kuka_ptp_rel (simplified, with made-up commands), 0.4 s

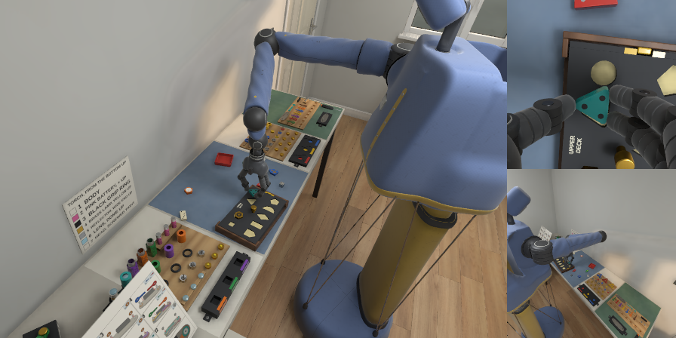R joints 88 21 -112 114 -70 -12 22, 589 -5 900, 1 0 -100, -94 34 -1, 33, tips 0 -28 177, 15 27 178, -15 27 178. Torso joints 841. Base. Camera 520 1071 1901, 5 -77 -63, -99 -13 7

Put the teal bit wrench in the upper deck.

PTP_REL {A1 0.33, A2 -2.33, A3 -0.32, A4 -1.47, A5 0.38, A6 0.97, A7 2.30}
GRIP(17.8)
